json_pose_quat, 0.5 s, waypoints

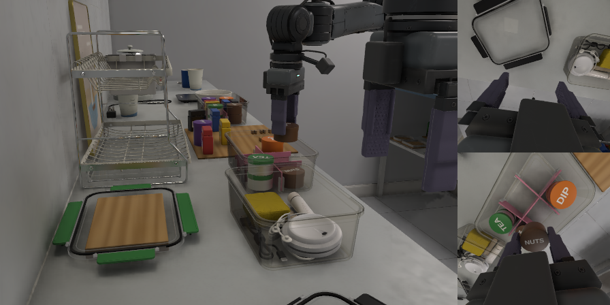R 374 -64 121, 0 -1 -100, -65 -76 1, 53. L 419 409 197, 0 0 -100, 0 -100 0, 94. Base. Camera 674 758 324, -20 -93 -29, -98 21 0
{"right": {"position": [0.374, -0.064, 0.121], "rotation": [0.005, 0.937, -0.349, 0.000], "gripper": 0.053}, "left": {"position": [0.419, 0.409, 0.197], "rotation": [0.000, -1.000, 0.000, 0.000], "gripper": 0.094}, "base": [0.000, 0.000, 0.000]}

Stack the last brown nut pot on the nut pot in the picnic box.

{"right": {"position": [0.373, -0.021, 0.122], "rotation": [0.000, 0.922, -0.388, -0.001], "gripper": 0.048}}
